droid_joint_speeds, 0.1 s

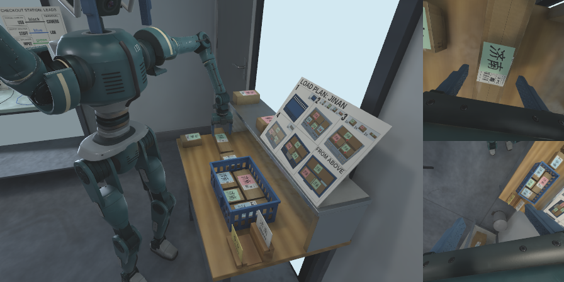R joints 151 33 -109 80 -42 115 -131, 371 -190 722, 0 0 -100, 0 100 0, 110. L joints 53 90 -112 101 73 -33 -27, 213 506 77, -1 1 -100, 74 68 0, 88. Torso joints 502. Base. Camera 764 -528 775, -43 72 -54, 86 51 0

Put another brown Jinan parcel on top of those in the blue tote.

[-0.01, -0.01, 0.00, -0.02, 0.00, 0.00, -0.01, 0.00, -0.15, -0.32, -0.09, -0.33, 0.00, 0.25, 0.09, 0.20, -0.001, 0.000, 0.000, 0.00]
